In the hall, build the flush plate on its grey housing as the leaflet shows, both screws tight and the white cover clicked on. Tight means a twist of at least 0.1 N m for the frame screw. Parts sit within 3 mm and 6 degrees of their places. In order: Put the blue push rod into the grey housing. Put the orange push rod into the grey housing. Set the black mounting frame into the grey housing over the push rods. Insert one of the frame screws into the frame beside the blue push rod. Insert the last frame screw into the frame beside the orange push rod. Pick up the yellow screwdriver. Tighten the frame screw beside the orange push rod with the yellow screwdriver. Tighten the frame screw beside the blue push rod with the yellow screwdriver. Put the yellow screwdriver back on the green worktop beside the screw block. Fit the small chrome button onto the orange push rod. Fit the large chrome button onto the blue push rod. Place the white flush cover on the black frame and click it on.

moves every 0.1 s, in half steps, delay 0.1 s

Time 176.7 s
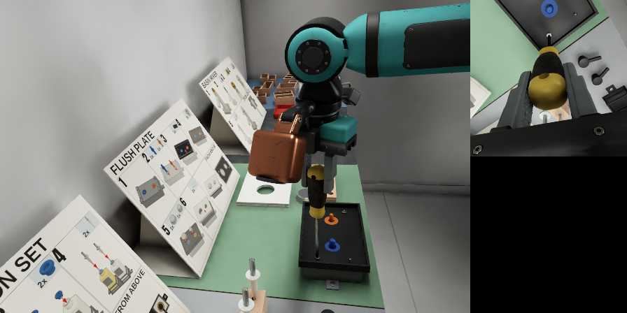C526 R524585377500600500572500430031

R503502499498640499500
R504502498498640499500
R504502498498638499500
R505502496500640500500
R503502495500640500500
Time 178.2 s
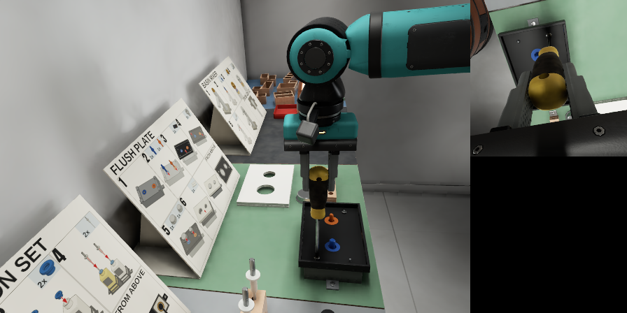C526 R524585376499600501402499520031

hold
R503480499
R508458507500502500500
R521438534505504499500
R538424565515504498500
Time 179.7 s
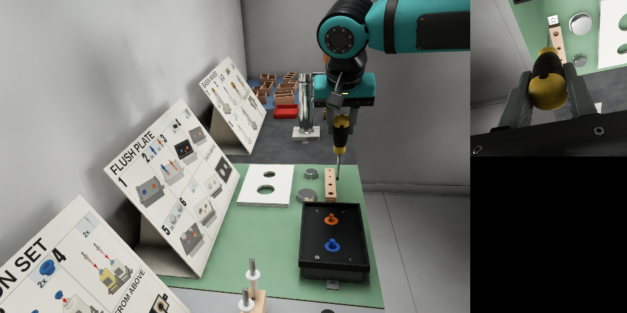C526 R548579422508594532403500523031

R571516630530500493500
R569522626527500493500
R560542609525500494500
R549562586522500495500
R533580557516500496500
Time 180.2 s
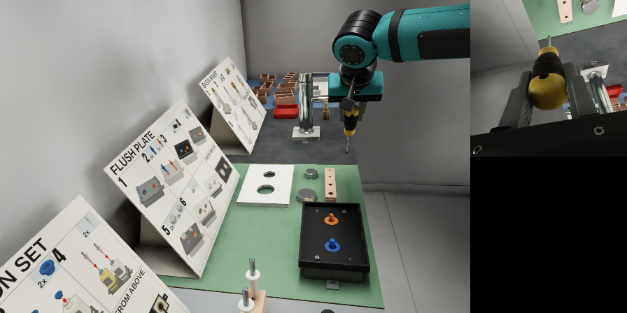C526 R561584448512586549403500524031

R520586533
R511580516
R506568506
R504544500
hold
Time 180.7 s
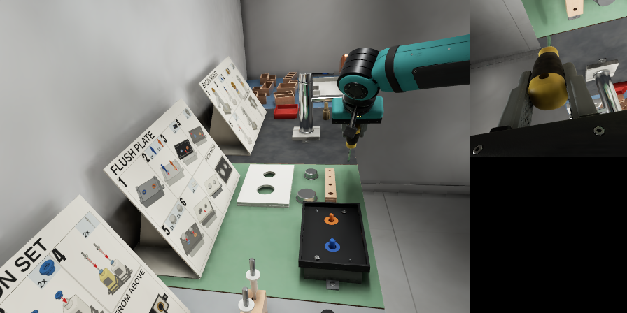C526 R566600457514582555403500524031

hold
R501498498
hold
hold
R499516486500498500507
R495532474497498501500
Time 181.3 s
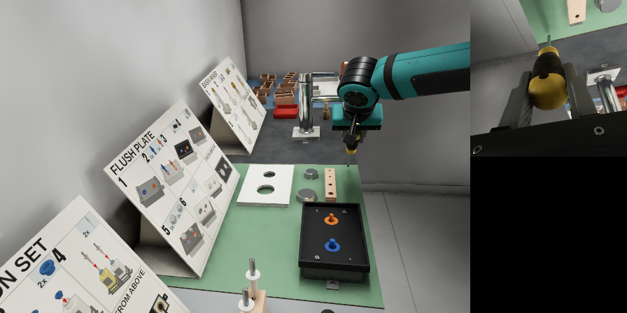C526 R566603457514582555403500524031

R494550456493498503500
R489560444491500504500
R490570440486500503500
R490576440486500503500
R490580447486500503500
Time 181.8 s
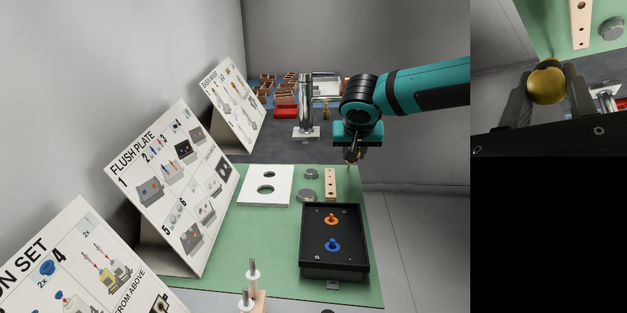C526 R564613449512584553403500523032

R493584454486500503500
R494582464486500503500
R495576474486500503507
R498566480489500503500
R499552486492500502500
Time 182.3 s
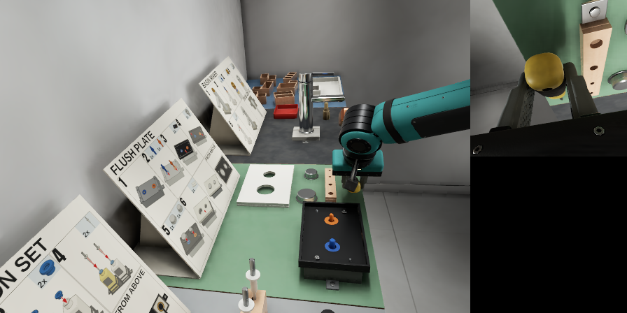C526 R562630440510589545403500523032

R501532491
R500514496495500501500
hold
hold
hold
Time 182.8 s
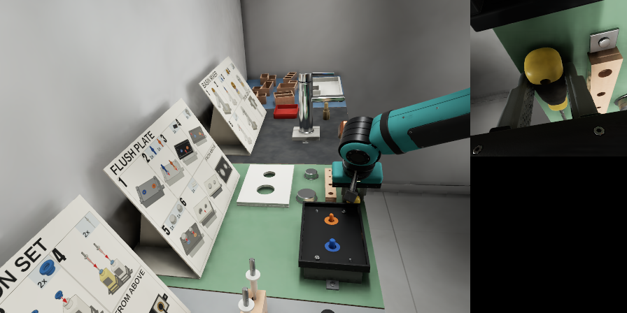C526 R561636439510590542403500523032

hold
hold
R501502498500500500510
hold
hold
hold
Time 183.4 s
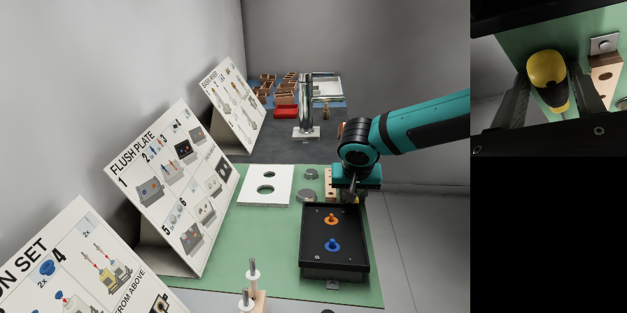C526 R561637439510591541403500523041

hold
hold
R503478499
R502456501
R498426508500494500500
R490412520500484500500
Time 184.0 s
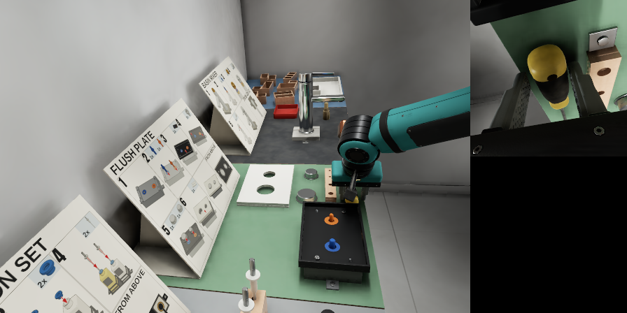C526 R561635439510591541403500523041

R482430538500472500500
R473458552500462500510
R469486563499458502500
R468496565499454502500
R468500565499454502500
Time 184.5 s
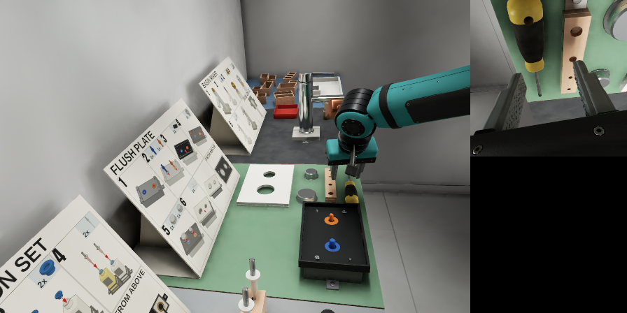C526 R557623446502591542400501504051

R466502564500454500500
R466502564500454500500
R466502564500454500500
R467500562501452503500
R467502562501452503500
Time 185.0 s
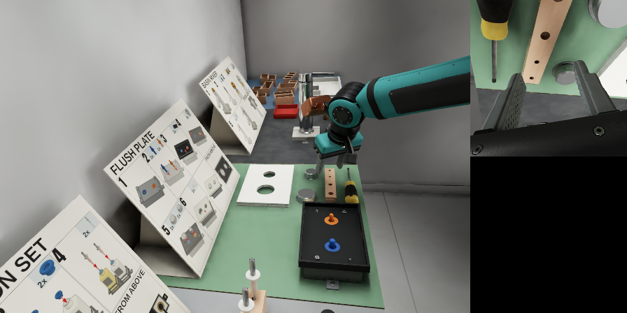C526 R550624460489591539404501471051

R468502560501454503500
R469504559499458502500
R476510547500466500500
R485516533500476500500
R493514515
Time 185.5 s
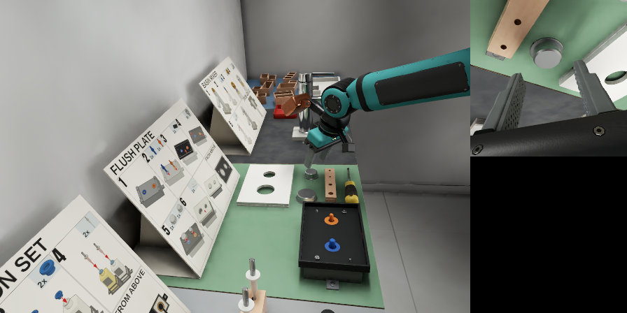C526 R543625472477592533418500443051

R499506506
hold
hold
hold
R500508500
R500522500
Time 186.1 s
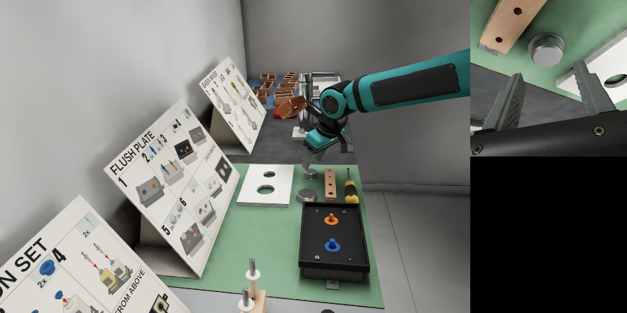C526 R542628474475592532421500439051

R499532502
R500536500500498500500
R501534498
R501530498
R501518498
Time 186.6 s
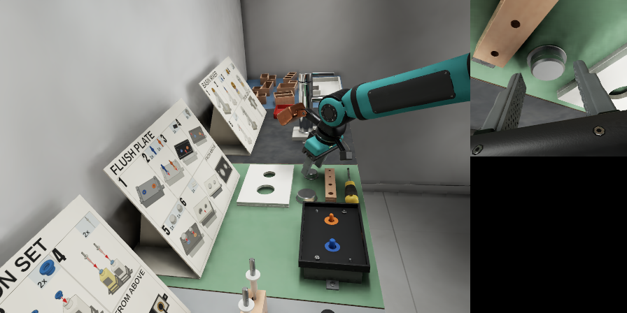C526 R542634475475592532422500438051

R501508498
hold
hold
R503498499499500502460
R503498499499500502460
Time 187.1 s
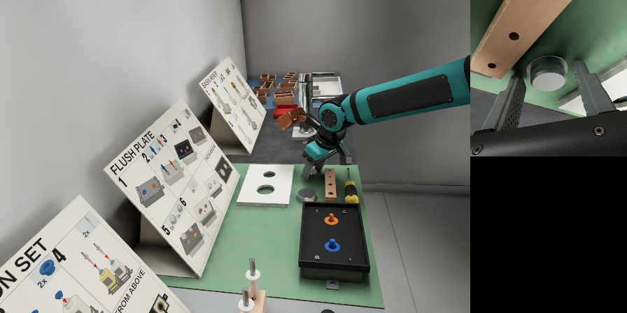C526 R542637475475592532422500438051

R503498499500500500461
hold
hold
R501496498
hold
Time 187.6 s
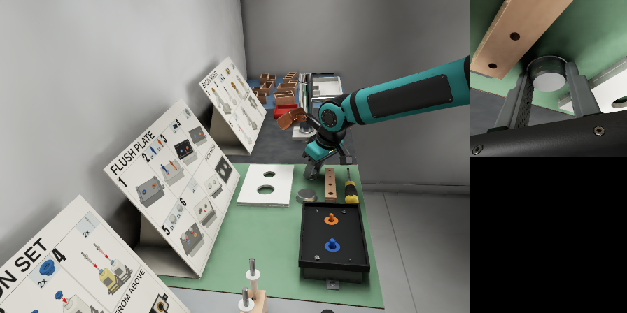C526 R542637475475592532422500438035

hold
R501476494
R501456487
R500440453500494500500
R499438417500490500500
R498444384502486501500
R496454367499484502500
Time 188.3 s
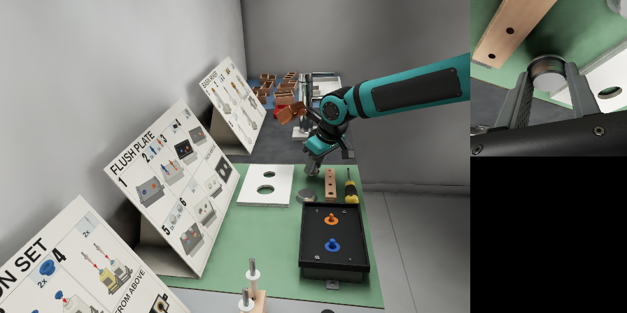C526 R541629469475592531423500436035

R496462360499482502500
R496464360497482501500
R497464358498482499500
R495464357500482500500
R495466357500482500500
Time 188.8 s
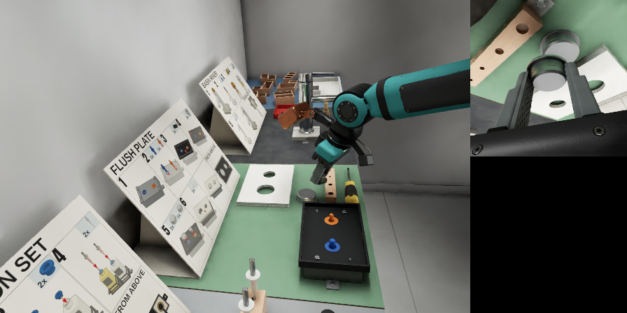C526 R540621441471591528431500428035

R495466357499482502500
R496468360497482501500
R496474367497482501500
R497498397
R499518432498492499500
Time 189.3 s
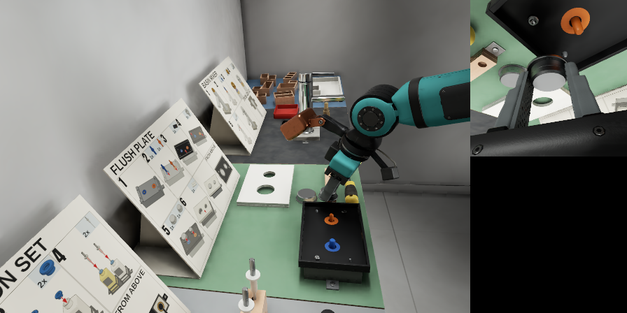C526 R539615413467591525441500419035

R500524465
hold
hold
hold
hold
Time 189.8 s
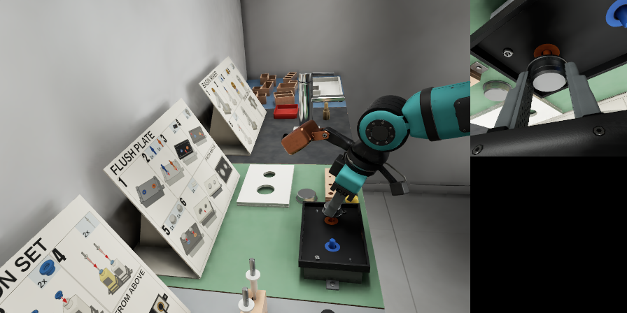C526 R538618404467592523443500417035

R501506498
R500514500
R500522500
R501524498
R502518497
hold
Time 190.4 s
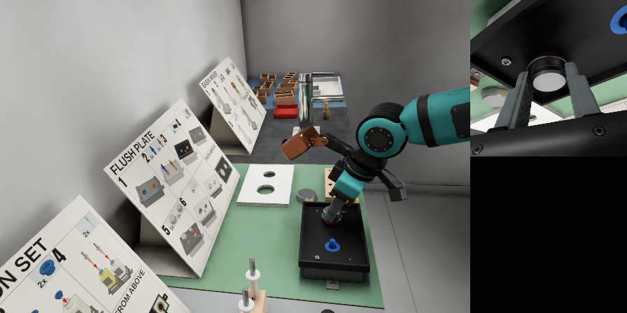C526 R538622404467592523444500417035

hold
hold
R503500499500500500511
hold
hold
hold
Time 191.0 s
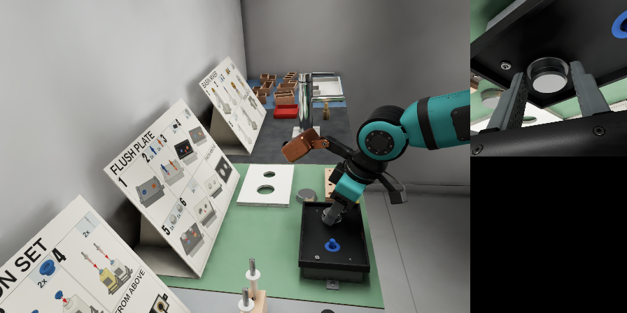C526 R538623404467592523444500417046

R501492498
R500474500
R500456507
R496448537500504500500
R493456573500508500500
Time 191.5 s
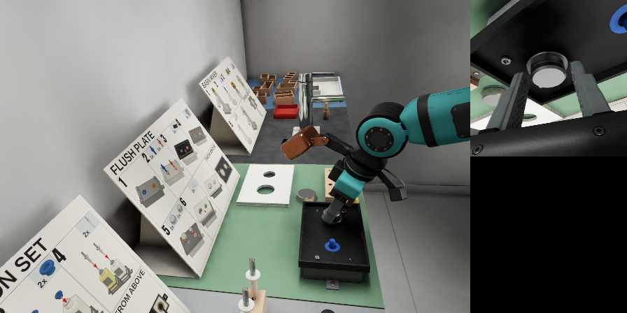C526 R538620405467592523444500417046

R487478607500512500500
R486498627500514500520
R485510636500516500500
R485516636500516500500
R485530624500516500500
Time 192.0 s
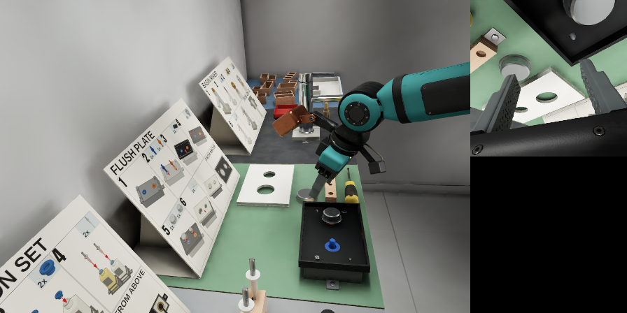C526 R535616425469592524437500422066

R489544608501514498500
R492554575
R496554542
R499536518502502501500
R501518505
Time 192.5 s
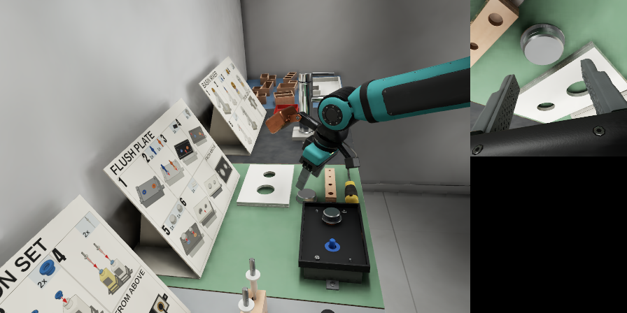C526 R533625445472592526431500427066

hold
hold
hold
R501510498
R501522498
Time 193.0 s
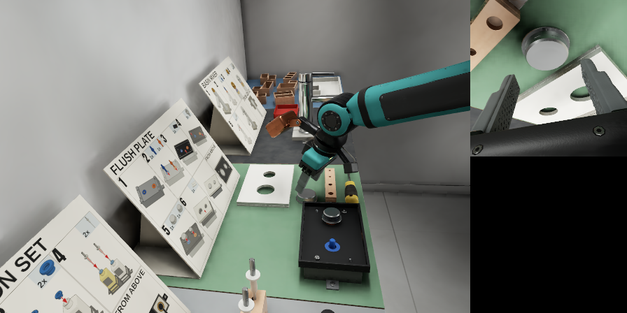C526 R533628446472592527431500428066

R501534498
R501536498
R501534498500502500500
R501530498
R503520499
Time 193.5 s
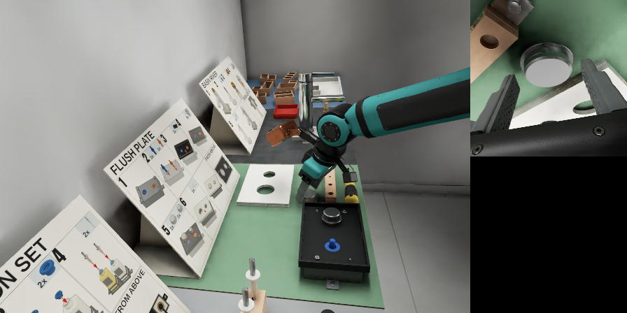C526 R533635446472592527430500428066

hold
hold
hold
R501496498500500500460
R501496498500500500460
R501496498500500500460
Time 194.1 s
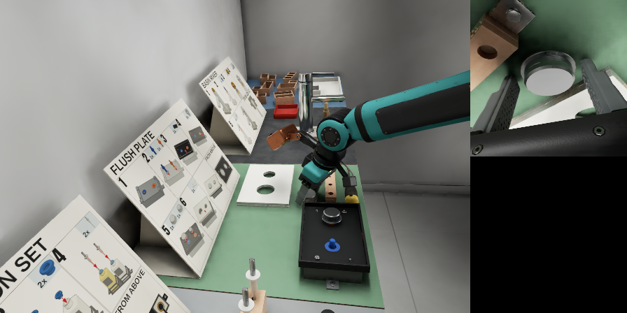C526 R533637446472592527430500428060

R501496498500500500490
R501496498500500500490
R503496499500500500490
R503498499
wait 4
R501474498
R502448497
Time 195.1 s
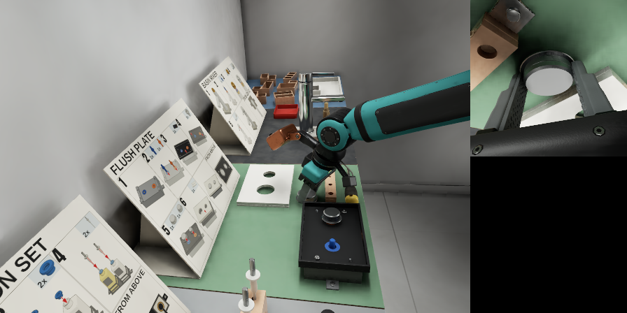C526 R533637446472592527430500428048

R502410489500498500500
R503388476500496500500
R504388444502492501500
R503406410502488501500
R504438378500484500500
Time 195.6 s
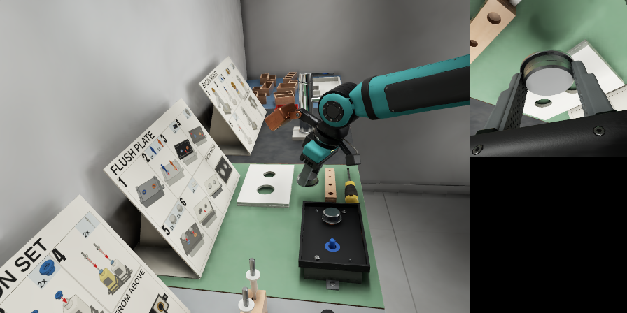C526 R533619441471592527432500427048

R504466362500480500500
R505486353498478499500
R504492350497478501500
R504496350497478501500
R504498350497480501500
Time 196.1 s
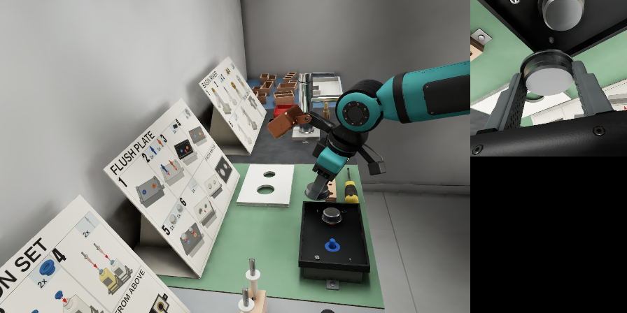C526 R533613413468592523443501418048

R505500353500480500500
R505504360500480500500
R504520393497484501500
R505534430497490501500
R502532466
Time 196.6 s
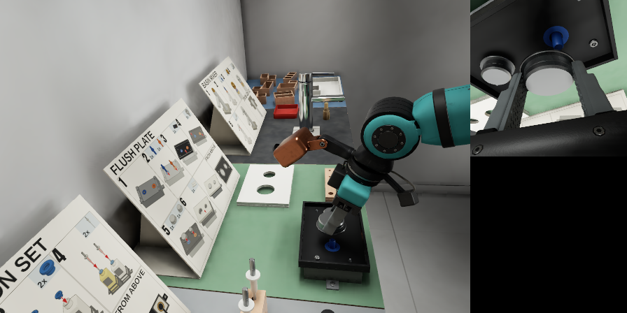C526 R533615386466592519454501411048

hold
hold
hold
hold
R503506499
R503514499
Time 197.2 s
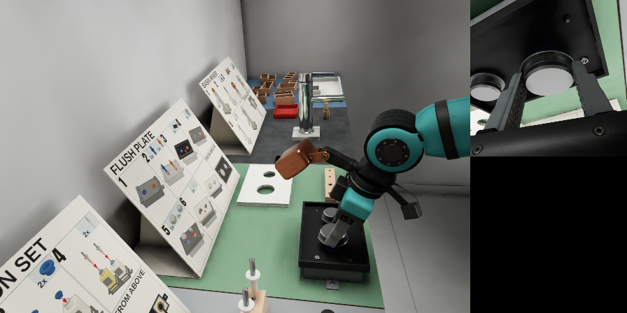C526 R533618384465592517455500411048

R501522498
R501524498
R501516498
hold
hold
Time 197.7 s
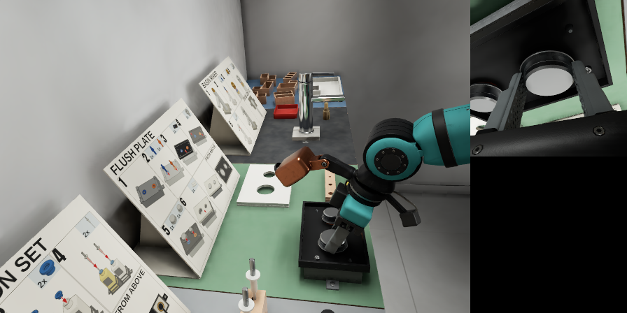C526 R533623384465592517455500411048

hold
R503500499500500500512
hold
hold
hold
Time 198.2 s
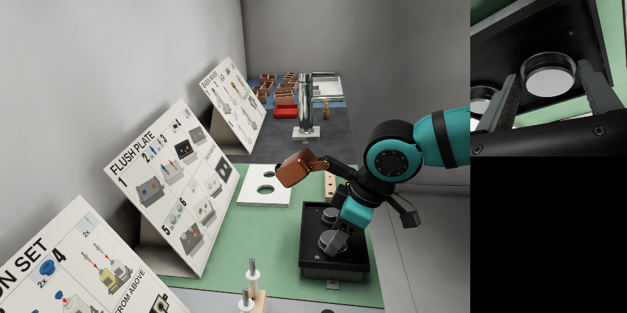C526 R533623384465592517455500411060

R501494498
R500476500
R499458506
R492448533499496497500
R483454567497494493500
R472474600496492491500
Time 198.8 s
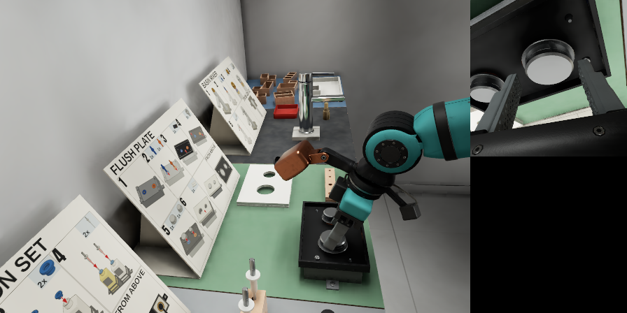C526 R533618385465592517456500410060

R467492620496492488496
R465506628496490488500
R463512630496490488500
R463512630497490489500
R463512630497490489500
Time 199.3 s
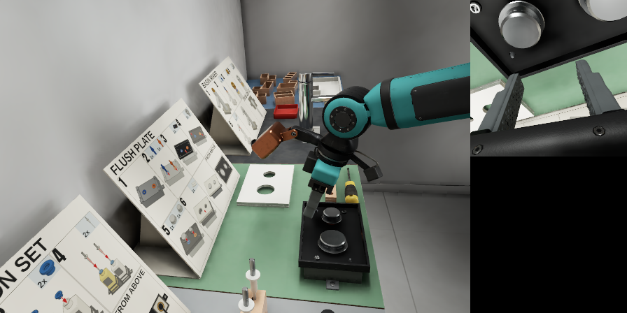C526 R526616408472595512461500408056

R465512628498490487500
R465512628498490487500
R465512628497490489500
R465512631496490488500
R465512631496490488500
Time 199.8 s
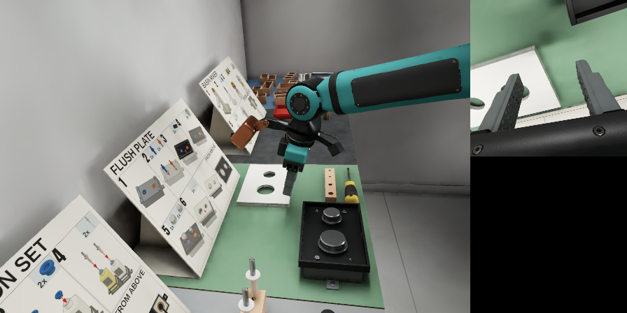C526 R518619435480598508468501405056

R465514631496490488500
R466516626497490489500
R469522617497492489500
R476532586
R486538554500496496500
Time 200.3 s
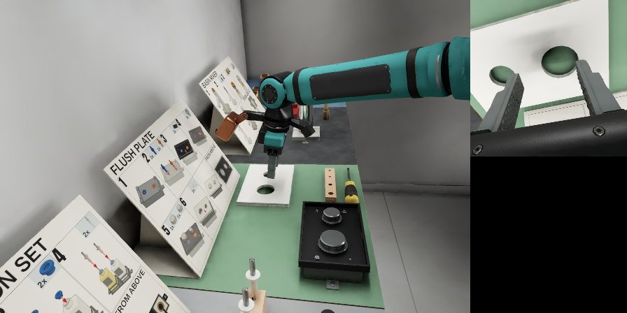C526 R511623461488599503475500403056

R494528525501498498500
hold
hold
R501498498
hold
hold
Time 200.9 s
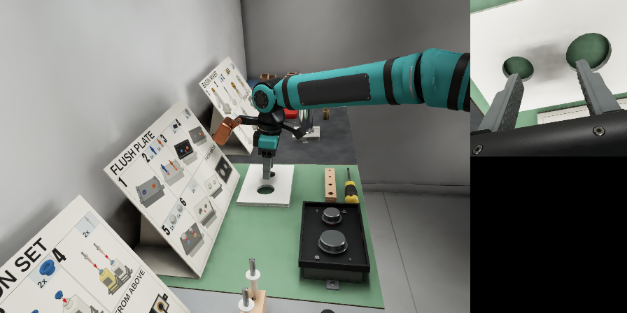C526 R509628468490599503477500403056

R501514498
R498530499
R498542499
R498540499
R501526498
hold
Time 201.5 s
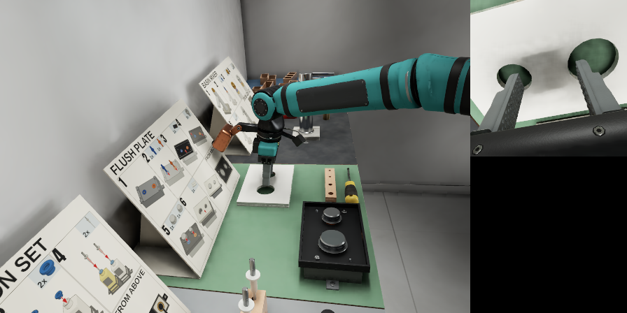C526 R508633468490599503477500403056

hold
hold
R501496498500498500460
R501496498500498500460
R501496498500500500460
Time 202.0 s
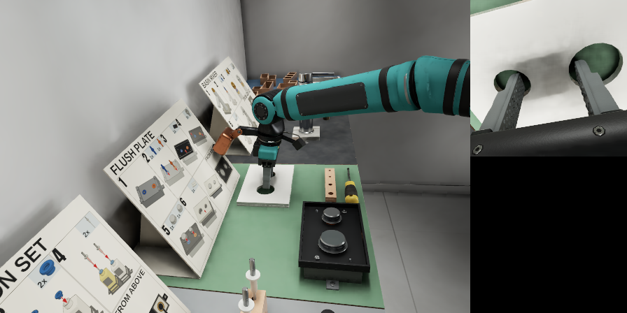C526 R508636468490599503477500403044

R503496499500500500490
R503496499500500500490
R503496499500500500490
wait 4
R501476498
R502454497
R504418493
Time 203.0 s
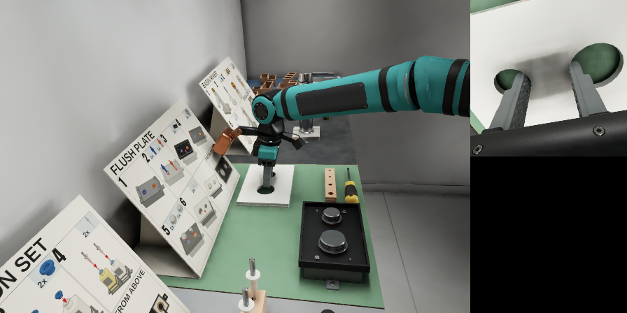C526 R508636468490599502477500403041

R508394484
R517390461
R527402432
R537430403
R545458387
